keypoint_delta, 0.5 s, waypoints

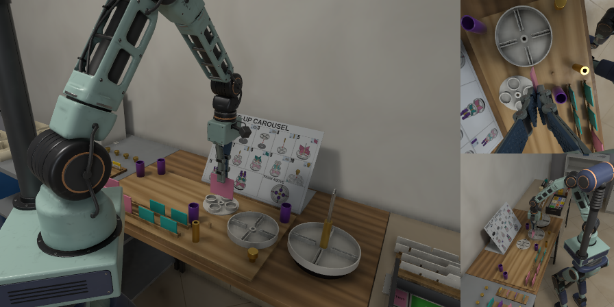R -1 462 875, 0 100 0, -51 0 -86, 3. Base. Camera 639, 2 40 91, 100 -5 0

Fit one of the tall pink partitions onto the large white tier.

R693517456498500495503501503
